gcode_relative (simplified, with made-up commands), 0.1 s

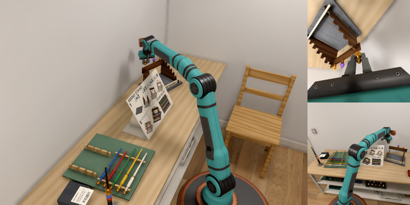R 828 -493 1004, 31 -33 -89, 72 69 0, 17. Camera -17 1121 2004, 34 -72 -60, -90 -44 2

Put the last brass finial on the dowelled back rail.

G91 G1 X5.5 Y-20.7 Z-3.1 A-0.1 B0.1 C-1.1 S0.0
